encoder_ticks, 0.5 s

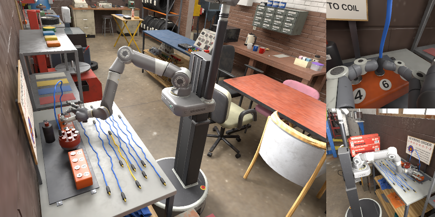R joints 36 69 31 103 24 -83 85, 808 -186 93, 93 -34 -13, -35 -94 1, 8, tips 0 -18 156, 30 125 156, 0 14 159, -30 126 156. Torso joints 845. Base. Camera 764 1181 904, -39 -77 -50, -91 41 7
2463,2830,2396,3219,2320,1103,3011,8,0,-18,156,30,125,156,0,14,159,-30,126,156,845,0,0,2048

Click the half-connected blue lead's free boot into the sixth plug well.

2458,2842,2393,3210,2327,1101,3007,0,0,-5,149,30,128,153,0,-8,145,-30,126,156,845,0,0,2048
